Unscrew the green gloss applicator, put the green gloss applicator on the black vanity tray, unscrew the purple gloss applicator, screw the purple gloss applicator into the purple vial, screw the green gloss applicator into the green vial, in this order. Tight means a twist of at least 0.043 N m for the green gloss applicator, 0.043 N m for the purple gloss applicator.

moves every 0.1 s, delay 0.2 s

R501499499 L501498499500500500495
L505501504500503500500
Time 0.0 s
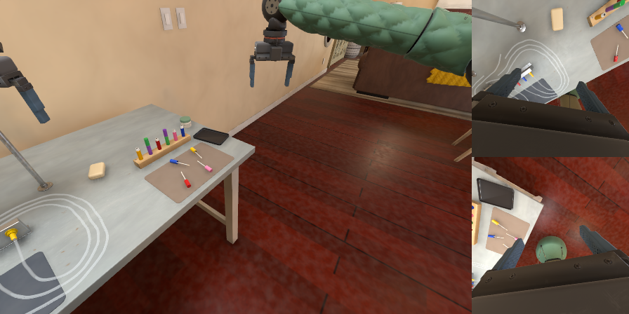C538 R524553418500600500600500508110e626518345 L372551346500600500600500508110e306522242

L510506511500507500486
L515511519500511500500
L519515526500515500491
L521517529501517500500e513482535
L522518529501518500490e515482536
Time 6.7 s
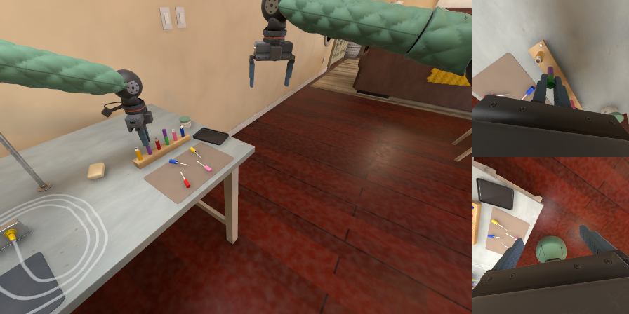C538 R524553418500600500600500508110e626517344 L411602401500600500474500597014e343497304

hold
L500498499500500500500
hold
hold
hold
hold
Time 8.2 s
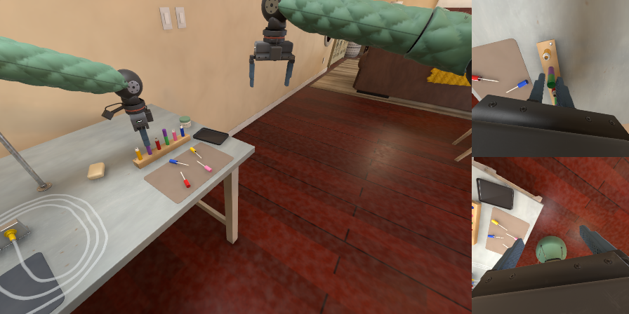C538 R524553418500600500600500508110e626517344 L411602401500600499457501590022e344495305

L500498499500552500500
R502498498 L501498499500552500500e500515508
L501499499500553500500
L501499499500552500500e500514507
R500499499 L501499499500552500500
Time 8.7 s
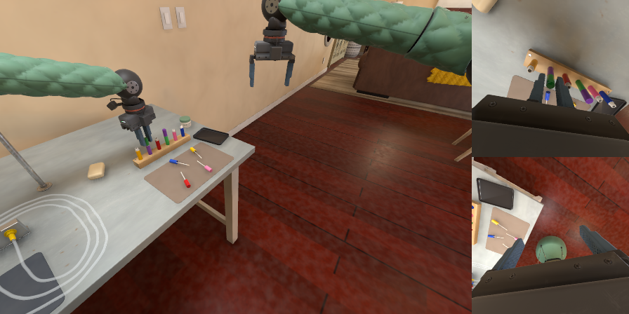C538 R524553417500600500600500508110e626517344 L411602401500600500549500587022e336510304

L501499499500551500500e501512507
L500499499500553500500
L500498499500552500500e502510507
L501498499500553500500
L501498500501552500500e502510507
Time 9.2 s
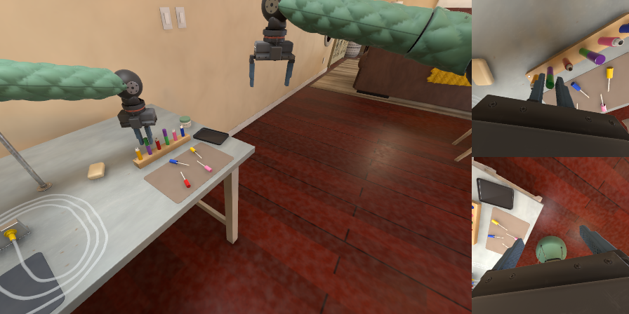C538 R524553417500600500600500508110e626517344 L411602401500600500600500506022e334516304

L500499499501553500500
L501499499500552500500e503509507
L501499499500553500500
L501497499500552501500e503509507
L500498499500551501500
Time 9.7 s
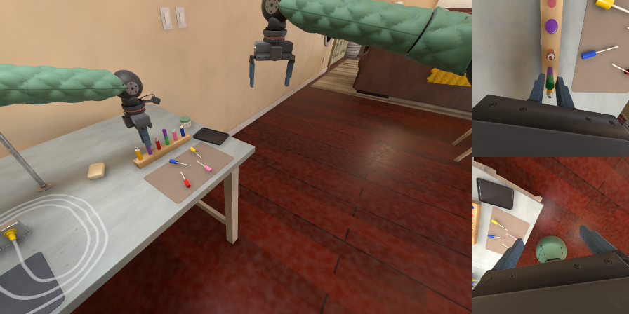C538 R524553417500600500600500508110e626517344 L411603401501600500558500418022e333520304

L501498499500553500500e503508507
L501499499500552500500
L501498499500552500500e502509506
L500499499500552500500e503507506
L500499499500552500500
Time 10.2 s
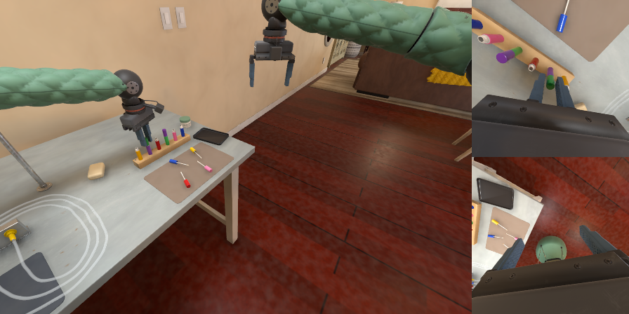C538 R524553417500600500600500508110e626517344 L411602401500600500463500407022e332524304

L501499499500552500500e502510506
L501498499500553500500e503507506
L501498499500552500500
L501499499500552500500e503507506
L500499500500548499500
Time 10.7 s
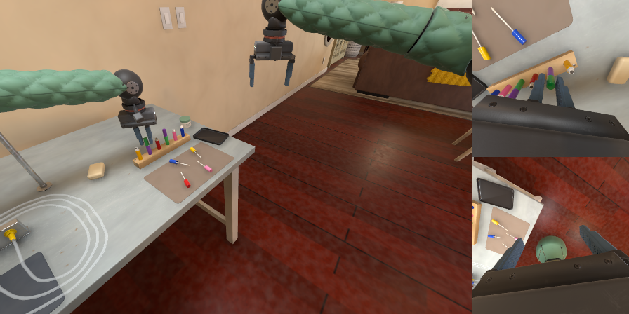C538 R524553417500600500600500508110e626517344 L411602401500600500402500482022e331527304

L501498500500529500500
R501499499 L501499499500510500500
hold
L500498499500500500487
hold
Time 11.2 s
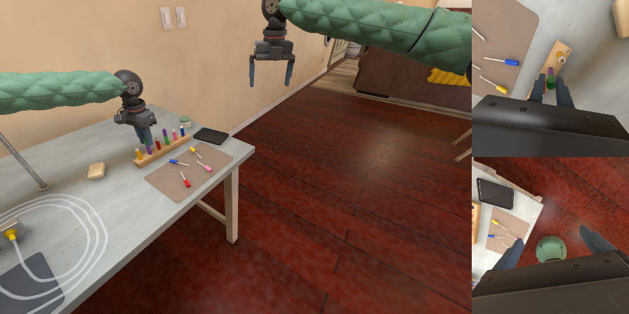C538 R524553417500600500600500508110e626517344 L411603401500600499407500537022e331529305

L501498499
hold
L501498499501496500500
L501498499501477500494e505498506
L501498499500458500500
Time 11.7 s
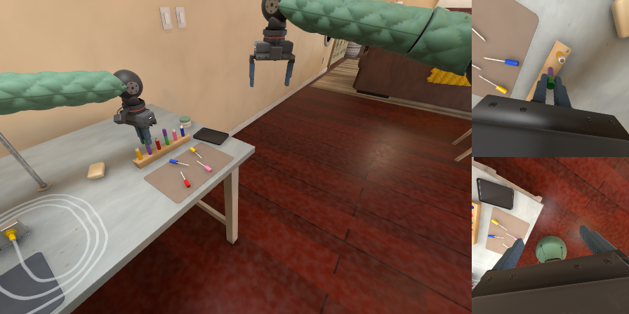C538 R524553417500600500600500508110e626517344 L411603401500600499407500536014e330529304

L501498499500449500504e506498507
L501498499500448500500
L501498499500448500500e506496506
L501498499500448500500
L501498499500447500500e507495507
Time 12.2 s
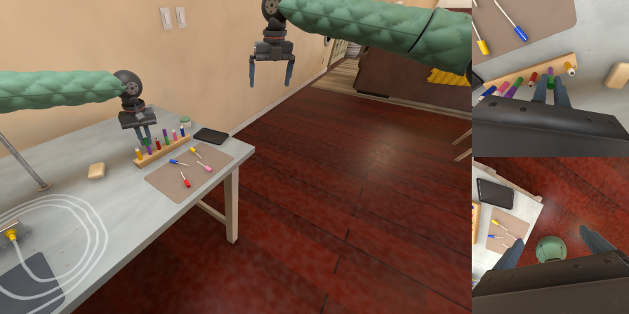C538 R524553417500600500600500508110e626517344 L411603401500600500410500455014e331527304

L501498499500448500500
L501498499500447500500e506498507
L501498499500448500500e507496507
L502498499500448500500
L502498499500447500500e507496507
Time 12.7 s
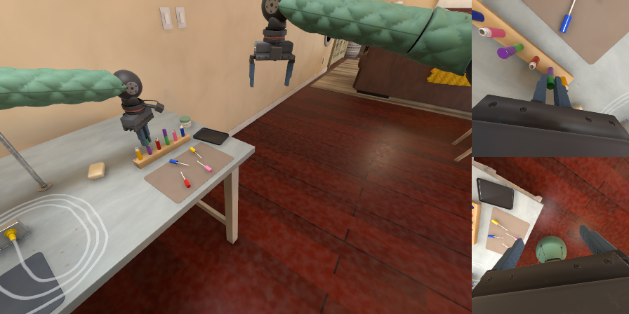C538 R524553417500600500600500508110e626517344 L411603401500600500490500401014e332524304

L502498499500447500500
L501498499500447500500e507495507
L501498499500446500500
L501498499500448500500e507495507
L501498500500448500500
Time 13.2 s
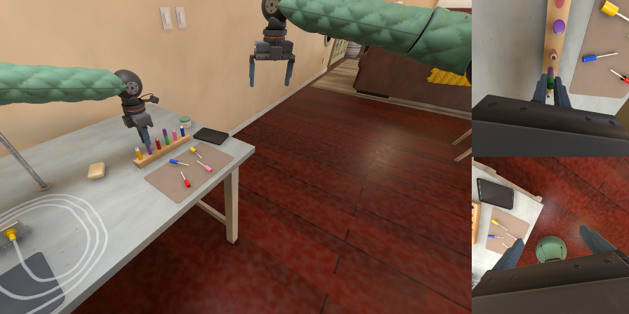C538 R524553417500600500600500508110e626517344 L411603401500600500579500439014e333519304

L501498500500447500500e508494507
L501498500500448500500
L501498500500448500500e508494507
L501498500501448500500
L501498499501447500500e508493506
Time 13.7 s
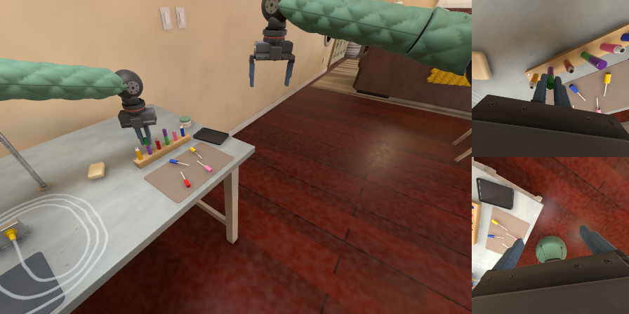C538 R524553418500600500600500508110e626517344 L411602401500600500594501535014e334515305

L501498499500448500500
L501498499500447500500e509493507
L501498499500448500500
L501498499500447500500e510492508
L501498499500448500500
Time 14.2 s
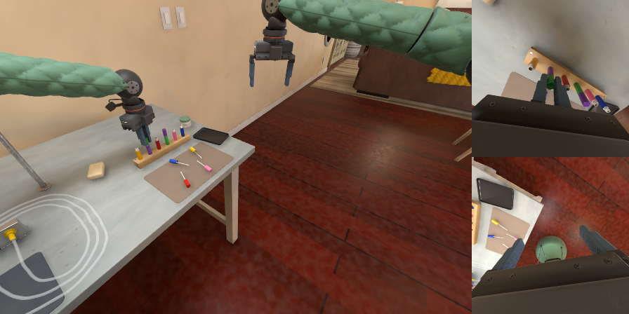C538 R524553418500600500600500508110e626517344 L411602401500600500521500598014e337510304

L501498499500451500510e510492507
L501498499500471500508
L501498499500491501500
hold
L500498499500500500500
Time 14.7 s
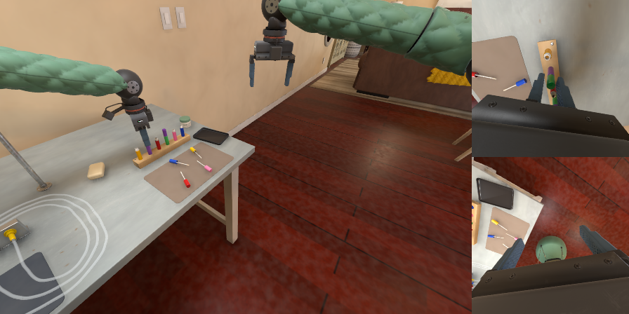C538 R524553417500600500600500508110e626517344 L411602401500600500447500585024e339504305

hold
hold
hold
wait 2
L500498499500522500500
L500498499500545500500e499514507
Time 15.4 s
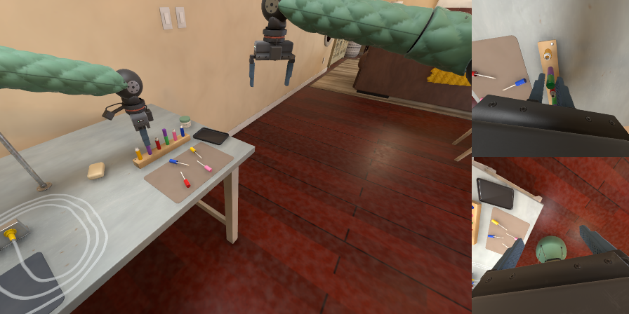C538 R524553417500600500600500508110e626517344 L411602401500600499446500584022e339504305

L500499499500552500500
L501499499500553500500e499514507
L501499499500552500500
L501498499500553500500e499514506
L500499499500553500500e500512506
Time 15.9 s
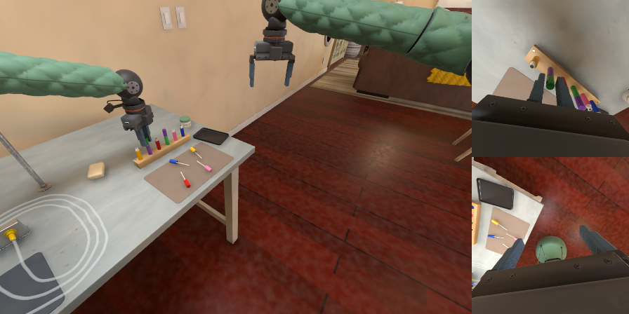C538 R524553417500600500600500508110e626518344 L411602401500600500527500596022e337509304

L501498499500553500500
L501499499500553500500e501512507
L501499499500552500500
L501498499500552500500e501511506
L500498499500553500500
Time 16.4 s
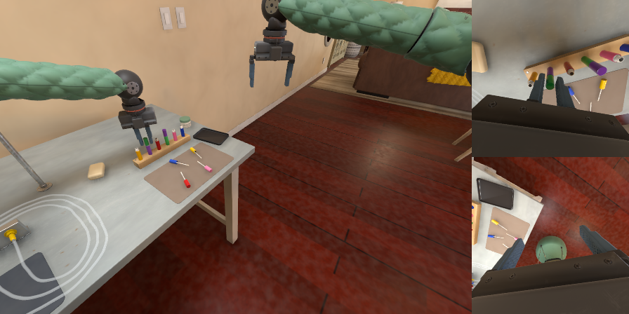C538 R524553417500600500600500508110e626517344 L411602401500600500596500528022e335515304

L500498499500552500500e502511507
L501498499500553500500
L501498499500552500500e503509507
L501499499500552500500
L501498499500553500500e503508507
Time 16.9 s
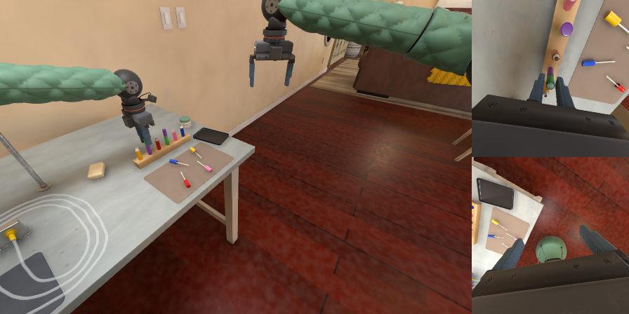C538 R524553417500600500600500508110e626517344 L411602401500600500575500434022e333520304

L501499499500553500500
L501498499501553500500e502509506
L500499499501553500500
L500497499500552500500e503509507
L500499499500553500500e504506507
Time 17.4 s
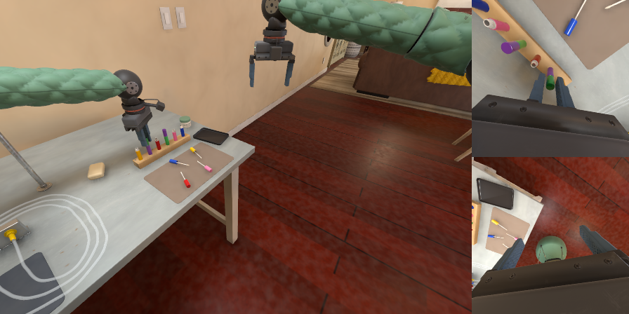C538 R524553417500600500600500508110e626517344 L411602401500600500483500401022e332523304

L501499499500552500500
L501498499500553500500e503509507
L501498499501553500500
L501498499501553500500e503508506
L501499499500552500500
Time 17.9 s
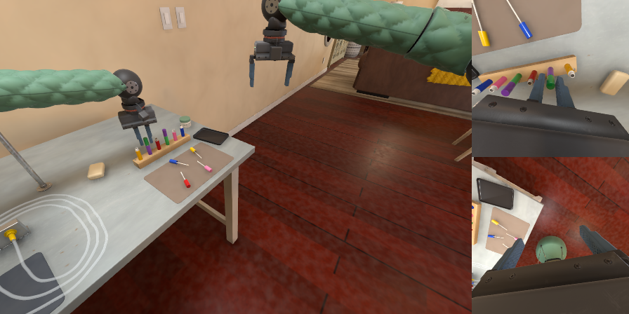C538 R524553417500600500600500508110e626518344 L411602401501600500407500462022e331527304

L501498499500548500500e504506507
L500499499500530500500
hold
L501498499
L501498499500500500486
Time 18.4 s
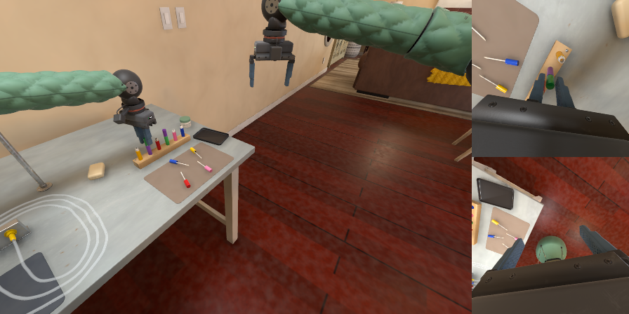C538 R524553417500600500600500508110e626517344 L411603401500600500407500538022e330529304

L501498499
hold
hold
L501498499500496500500
L501498499500477500500
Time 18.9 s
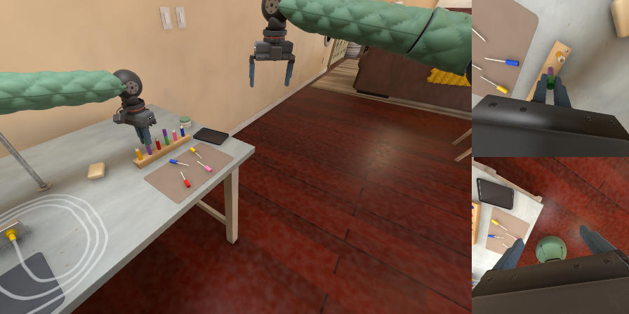C538 R524553417500600500600500508110e626517344 L411602401500600499407500538014e330529304

L501498499500458500504e505499506
L501498499500451500500
L501498499500448501500e506495506
L501498499500447500500
L501498499500448500500e506496506
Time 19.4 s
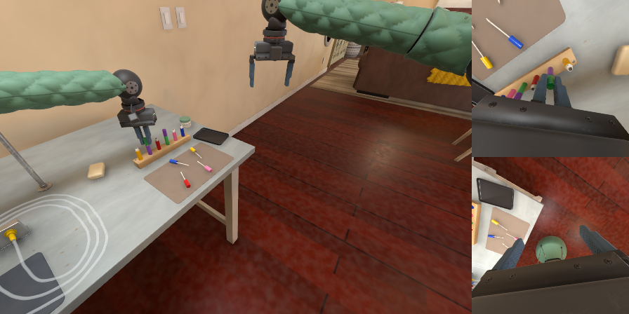C538 R524553417500600500600500508110e626517344 L411602401500600500403500476014e330528304

L501498499500448500500
L501498499500448500500e506495506
L501498499500448500500
L501498499500448500500
L501498499500448500500e506496506
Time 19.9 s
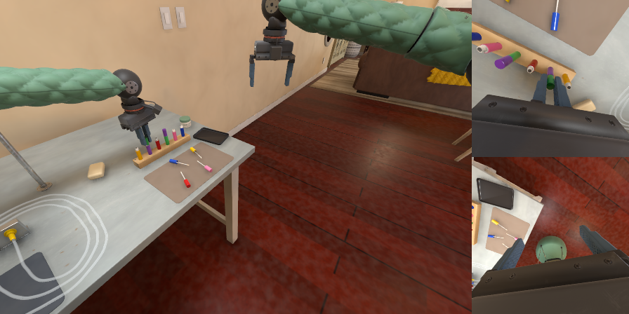C538 R524553417500600500600500508110e626517344 L411602401501600500469500405014e331524304

L501497499500448500500
L501497499500447500500e507495507
L501497499500447500500
L501497499500448500500e508495508
L501497499500448500500
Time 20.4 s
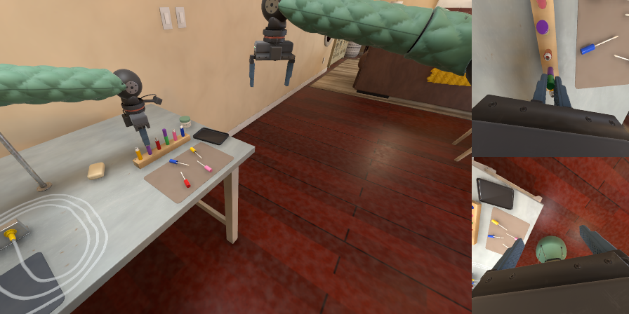C538 R524553417500600500600500508110e626517344 L411602401500600500563500423014e332521304

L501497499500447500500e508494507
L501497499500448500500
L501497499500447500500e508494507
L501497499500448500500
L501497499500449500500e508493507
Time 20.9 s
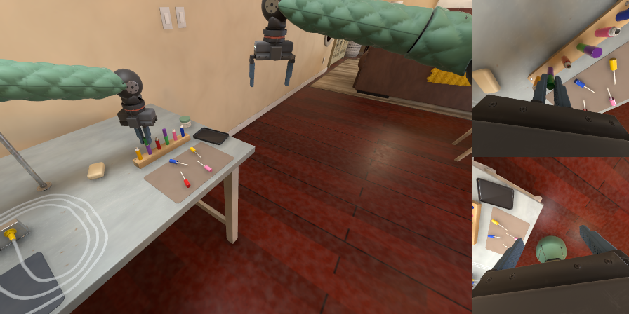C538 R524553417500600500600500508110e626517344 L411602401500600500599500512014e334516304

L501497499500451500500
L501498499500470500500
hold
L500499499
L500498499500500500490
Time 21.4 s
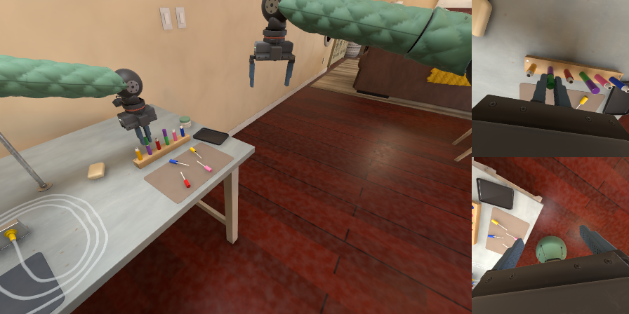C538 R524553417500600500600500508110e626517344 L411602401500600500564500577015e335513304

hold
L501498499501500500510
L501499499501500500509
L500499499500500500500
hold
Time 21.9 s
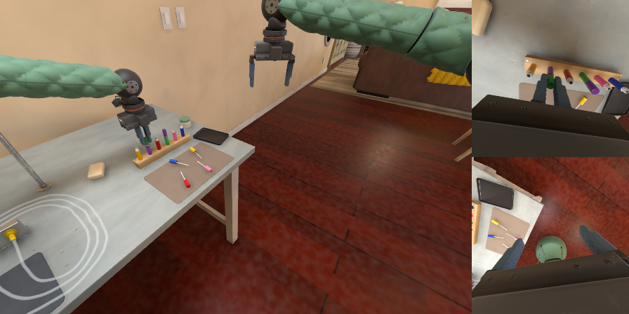C538 R524553417500600500600500508110e626517344 L411602401500600500564500577014e335513304

L501498499501500501500
L501498499503500504500
L501497499506500508500e506501508
L501497499509500511500e505504508
L501498499511500513500
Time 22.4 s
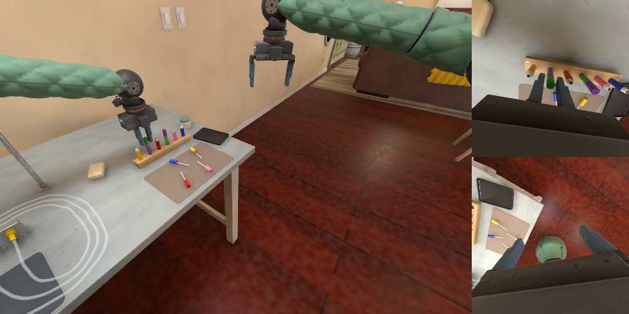C538 R524553417500600500600500508110e626518344 L411602401496600503564500577023e336512304

L501498499511500514500
L501497499511501514500e508502511
L501497499512501513500e505511511
L500498499512500513500
L500498499512500514500
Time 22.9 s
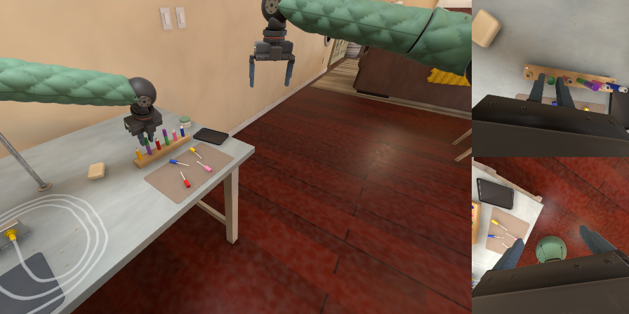C538 R524553417500600500600500508110e626518344 L411601401472593523564501577023e337511306

L501498499511500514500e511505515
L501498498511500514500e509513516
L500498499511500512500
L500498499509500511500
L501498499507500509500
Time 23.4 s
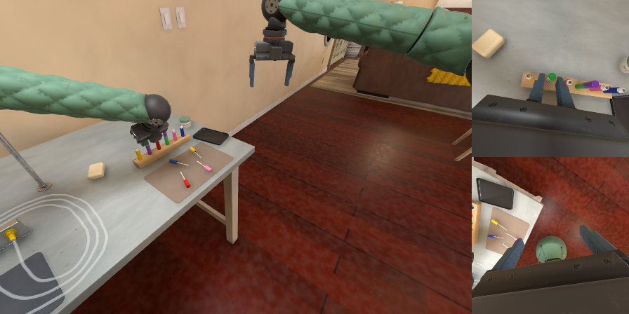C538 R524553418500600500600500508110e626517344 L411601401450576542564500577023e341512310

L501498499505500506500
L500498499504500504500
hold
hold
L500499499500500500484
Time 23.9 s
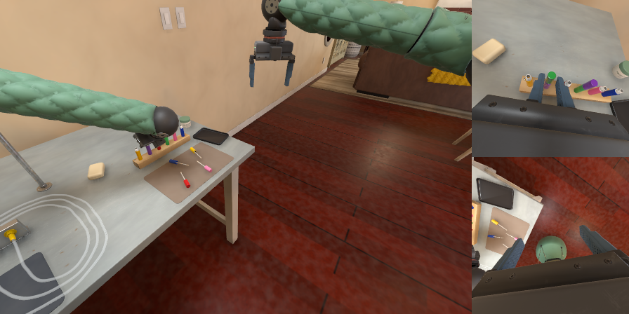C538 R524553417500600500600500508110e626517344 L411601401441564549564500577023e345512314

hold
hold
hold
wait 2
L500498499500494500500
L500498499500488500500
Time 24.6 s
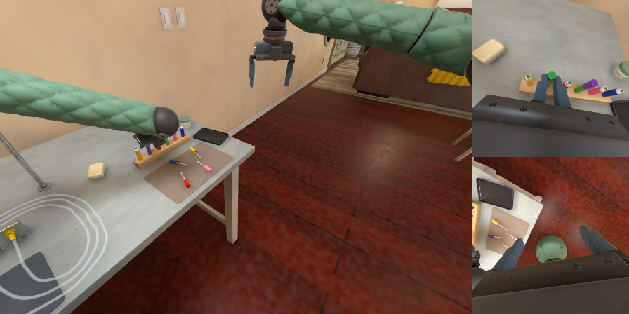C538 R524553418500600500600500508110e626518344 L411601401441564549564500577014e345512315

L501497499500487500500e518502517
L501495499500489500500
L500490499500494500500
L500485499500498500500
L500478499
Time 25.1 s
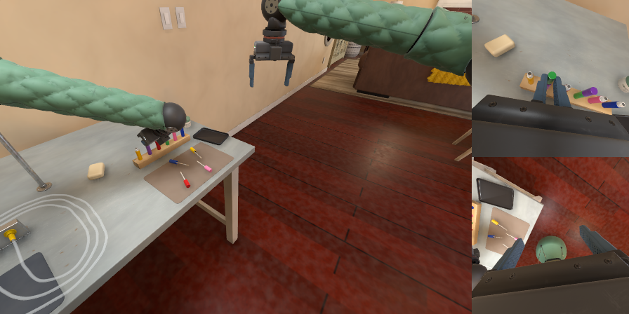C538 R524553417500600500600500508110e625517344 L411600401433564537549500587014e349511319

L500473499e502491498
L500472499e503491498
L500474499e502492498
L500479499e502494499
L500483499
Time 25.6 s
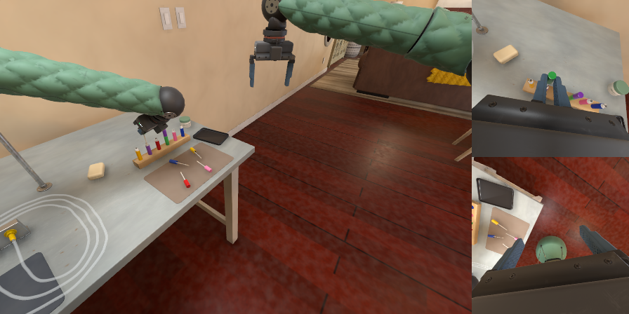C538 R524553417500600500600500508110e626517344 L411587401433564537548500588014e349506316

L500491499
hold
hold
hold
L500498499
hold
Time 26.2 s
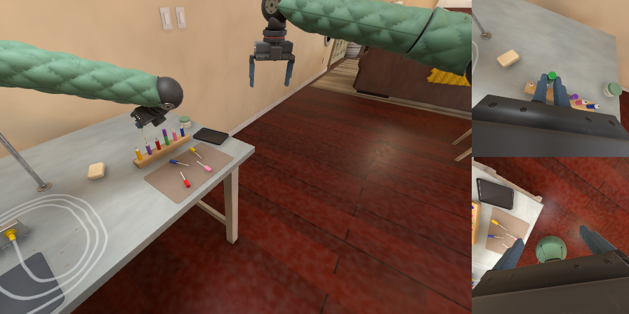C538 R524553417500600500600500508110e626518344 L411582401433564537548500588014e349503314

L499498499
hold
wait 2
L506499503498501496500
L512499508495501492500
L517500512493501488500
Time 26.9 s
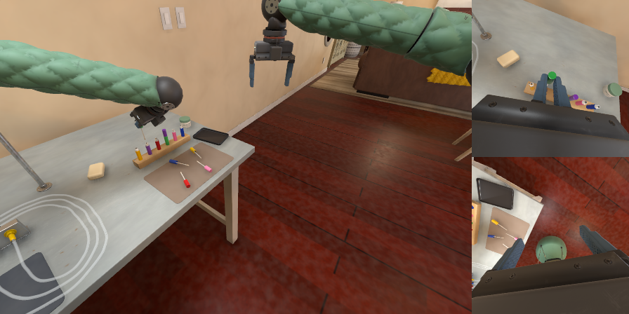C538 R524553417500600500600500508110e626518344 L411582401433565537548500588014e349503314

L521500514492501485500e506511511
L522500515491501484500e507511512
L522500515491502484500e507514513
L521500515492502484500e508516514
L522500515491501484500
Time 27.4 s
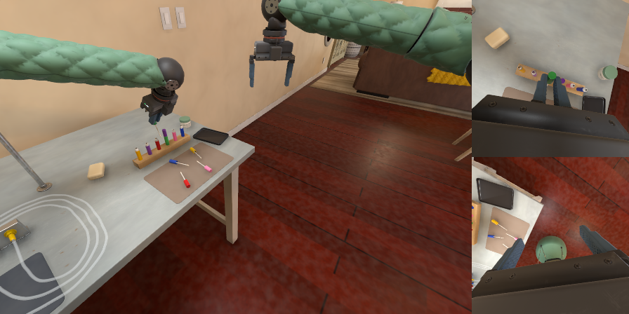C538 R524553417500600500600500508110e626518344 L421583409453584526550501587014e350507317

L522500516491501484500
L522500516491502484500
L522500515491502484500
L522501515491501484500
L521501515491501485500e517521520
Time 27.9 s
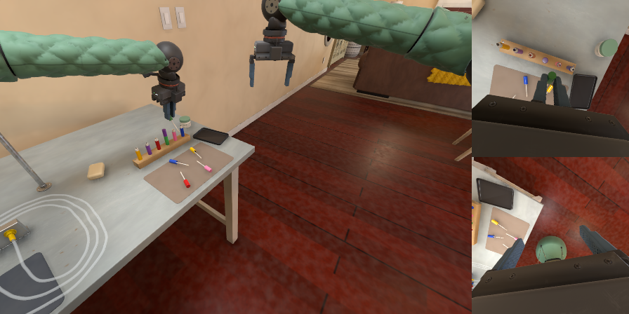C538 R524553417500600500600500508110e626517344 L434584418481598511553501585014e353514323

L522502516490501484500e519520520
L523504516490501484500e520525521
L522508515491501485500
L522513515491502485500
L521517515491502485500
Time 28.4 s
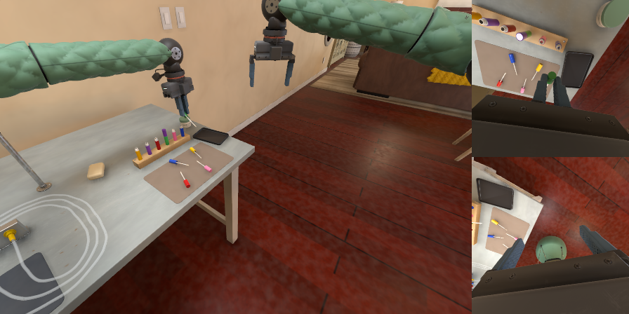C538 R524553417500600500600500508110e626517344 L446586427511599492554501584014e359524331

L521523515490501485500
L521526515490501485500
L521529515490501485500e534541522
L521530514491501485500e536540521
L518527512492501488500
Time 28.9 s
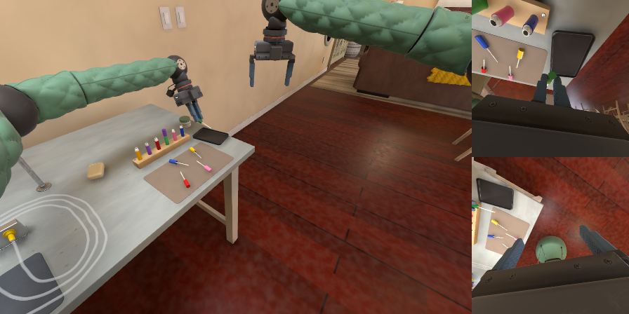C538 R524553417500600500600500508110e626517344 L458598436538589473557501582014e370542341

L514524509494500491500
L508518504497500494500
L502512500499500498500
L499506499
L499501499
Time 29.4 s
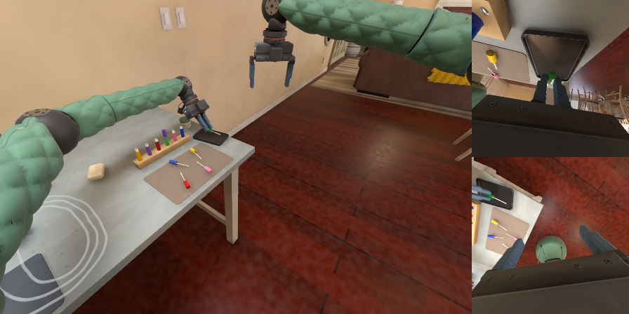C538 R524554417500600500600500508110e626518343 L465613442552577463558500582014e381559347

hold
hold
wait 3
L498498498
hold
hold
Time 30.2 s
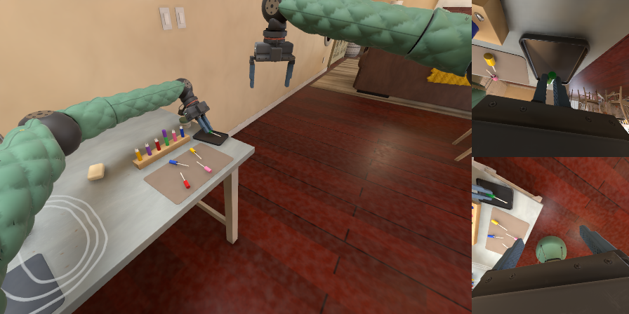C538 R524554417500600500600500508110e626518343 L465614442552577463558500582014e382560347

hold
L495499502
L491499505
L491499505
L494499503
